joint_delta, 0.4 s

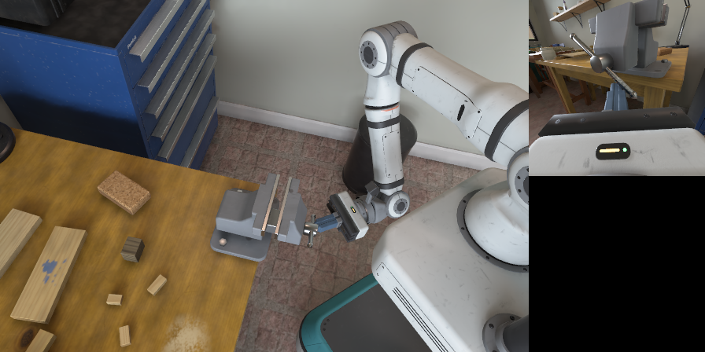R joints 6 94 121 -88 -93 -35, 311 198 1, 16 99 2, 99 -16 1, 0. Torso joints 594. Camera 10 557 823, 48 -34 -81, -52 -85 5

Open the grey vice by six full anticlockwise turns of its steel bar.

R549442525465527535500
